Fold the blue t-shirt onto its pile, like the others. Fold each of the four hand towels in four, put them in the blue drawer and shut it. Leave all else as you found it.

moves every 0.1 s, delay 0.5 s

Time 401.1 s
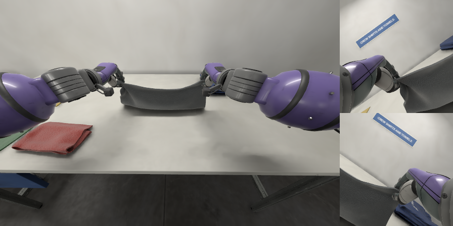C540 R537556361494579562492438578000t517543623i521557625m504556625r488553622e607539273 L449556362507579561492562422000t514456621i521443625m504443625r487448622e386540262 E500540

R500516482e502504495 L500516483500499500500
R500516483500501500500 L500516483
R500516483 L500516482499499500500
R500515483500501500500 L500515483
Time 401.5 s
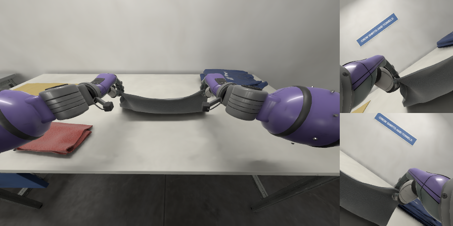C540 R536563354494579562493438578000t517543623i521557625m504556625r488553622e609543270 L449563354506579561493562422000t514456621i521443625m504443625r487448622e384542258 E500540

R499514484 L500514485500499500500
R499513486500502499500 L500513486500498500500e498501495
R500514487 L501513486500498500500
R500513487500502500500 L500513487500498501500
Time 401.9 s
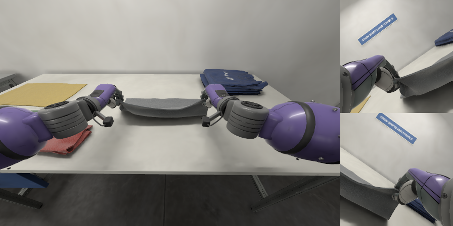C540 R537570346495579562495438579000t517543623i521557625m504556625r488553622e611545267 L448569347505579562494562422000t514456621i521443625m504443625r487448622e382545253 E500540

R500513487 L500514487500498500500
R499512487499502500500 L500513487500498500500
R500512487499502500500 L500512487499498500500
R500513487500502500500e499506499 L500512487
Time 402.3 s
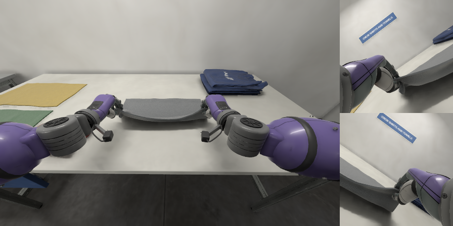C540 R536575340497579562496438578000t517543623i521557625m504556625r488553622e611549265 L449575340504579562495562421000t514456621i521443625m504443625r487448622e381546251 E500540

R500513487500502500500e498506499 L500512487500498500500
R499512488500502500500e498507499 L500512488
R499507492 L501508492500499500500
hold
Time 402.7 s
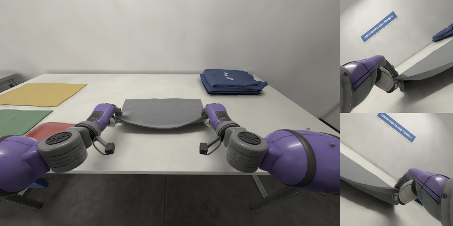C540 R537581334499579561498439579000t517543623i521557625m504556625r488553622e611553264 L449581334502579562497562421000t514456621i521443625m504443625r487448622e381548249 E500540

L500500500
hold
hold
hold
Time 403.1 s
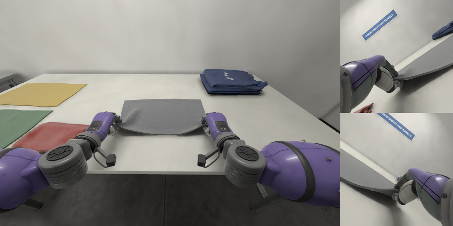C540 R536586329500579562500438579000t517543623i521557625m504556625r488553622e610555263 L448586329501579562499562421000t514456621i521443625m504443625r487448622e381550247 E500540

R501501500499500500500 L499500500499500500500
R502501500498500500500 L497501500497500500500
R503501500497500500500 L496501500497500500500
R502501499497500500500 L496501500497500500500t503487495
R502502499496500500500 L496501499497500500500
L496501499497500500500
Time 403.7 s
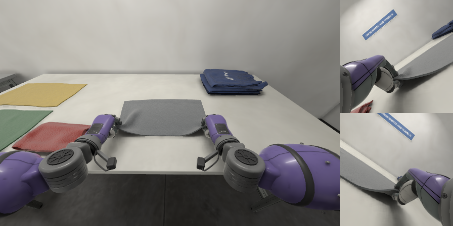C540 R536586329500579562500438579000t517543623i521557625m504556625r488553622e610555263 L448586329500579561500561421000t514456621i521443625m504443625r487448622e381550247 E500540

R502500500498500500500t500511496i499493497m500497498r500501500 L497501499497500500500t503492497i500508497m501504498r500498500
R502500499498500500500t499499500i500498500m500501500r500505500 L498501500t502503501i500502499m500500499r500494500
R501499499498500500500t499490502i500504501m500505501r500508500 L498500500498500500500t501511503i500496500m500496500r500492499
R501499499498500500500t498490502i500502501r500506500 L498499499498500500500t501511503m500497500r500493500
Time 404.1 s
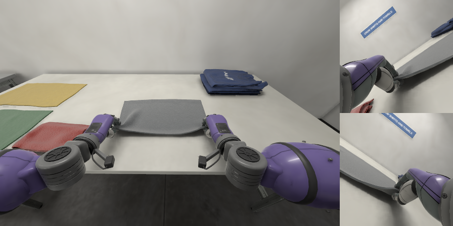C540 R537587328500581559500441581000t517543623i521557625m504556625r488553622e611554263 L447587329501581558500558419000t514456621i521443625m504443625r487448622e380548246 E500540

R501499499498500500500t499485501i500508500m500509500r500509500 L498499499498500500500t501516502i500491500m500493500r500492500
R501500499498500500500t499496501i500502500m500502500r500502500 L498500499498500500500t500506501i500497501m500498501r500497500
R501500499498500500500t500494500i500506500m500505500r500506500 L498500499498500500500t500507500i500494500m500494500r500493500
R501500499498500500500t500499500i500502500m500501500r500502500 L498499499498500500500t500501500i500498500m500498500r500497500
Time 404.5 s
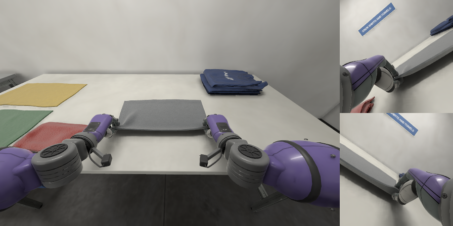C540 R538587328500583555500445583000t516543623i521558625m504556625r488554622e612553262 L446587328500583555500555417000t514456622i521443625m504442625r487446622e379547245 E500540

R501500498498500500500t500493500i500507500m500507500r500508500 L498499499498500500500t500506500i500493500m500492500r500492500
R501499498498500500500t500499500i500501500m500501500r500501500 L498500500498500500500t500501500i500498500m500498500r500498500
R503499498498500500500t500494500i500505500m500506500r500506500 L495499499498500500500t500506500i500494500m500494500r500494500
R506499498497500500500t500498500i500501500m500501500r500501500 L493498498498500500500t500502500i500499500m500499500r500499500
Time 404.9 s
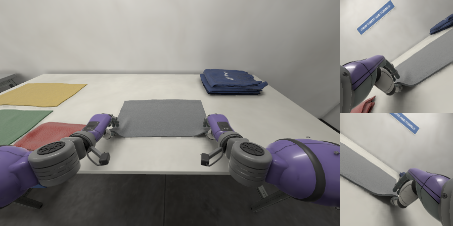C540 R538587327500585553500447585018t515530625i521563626m504563625r488563622e612552262 L445587328500585552500552415020t515471625i521436626m504436625r487437621e379546245 E500540

R508498497497500500500t500493500i500506500m500506500r500506500 L492498497497500500500t500506500i500495500m500495500r500495500
R508498497497500500500t500498500i500501500m500501500r500501500 L491498498497500500500t500502500i500499500m500499500r500499500
R508498497497500500500t500495500i500505500m500505500r500504500 L491498498497500500500t500504500i500497500m500497500r500497500
R508498497497500500500t500499500i500501500m500501500r500501500 L491498498497500500500t500502500
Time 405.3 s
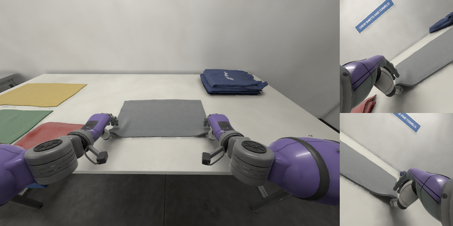C540 R539587326500587550500450587026t515526625i521568626m504568626r488568622e613551262 L444587327501587550500550413029t515475624i521431625m504431625r487430622e378545244 E500540

R508498496497500500500t500497500i500504500m500504500r500503500 L492498497497500500500t500503500i500497500m500497500r500497500
R508498497497500500500i500501500m500501500 L492498497497500500500
R508498497498500500500t500497500i500503500m500503500r500503500 L491498498i500498500m500498500
R508497498497500500500 L491497499497500500500t500501500
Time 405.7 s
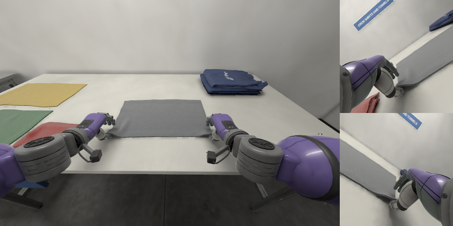C540 R542586325500588547500453588035t515521625i521572626m504572626r488573622e615549259 L441586326501588547500547412037t515479624i521427625m504427625r487427622e377542241 E500540

R505493502495500500500 L494494502495500501500
R503489506494500500500 L497489505494500501500
R502487508493500500500 L498487507493500500500
R502487509493500500500 L499486507493500500500
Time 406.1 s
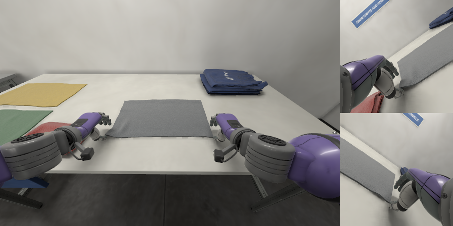C540 R546586324500591542500458591041t515519625i521575626m504575626r488575622e618546255 L437585325500591542499542409042t515482624i521424625m504424625r487424622e376539237 E500540

R502486509493500500500e497488508 L499486507493500500500
R501486508493500500500e496488509 L498487507493500500500
R501486508493500500500e497490508 L499487507493500500500
R501487509493500500500e497491508 L500486507493500500500
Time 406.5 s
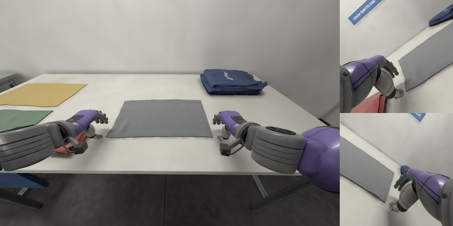C540 R548582324500593536500464593044t514517625i521576626m504577626r488577622e618543255 L434582326500593536499536407044t515482624i521424625m504424625r487424622e376538238 E500540

R499487512494500500500 L504487510494500500500
R496489514495500500500 L508489513495500500500e508497523
R494490515496500500500 L510490515496500500500
R494490515497500500500 L510489516496500500500
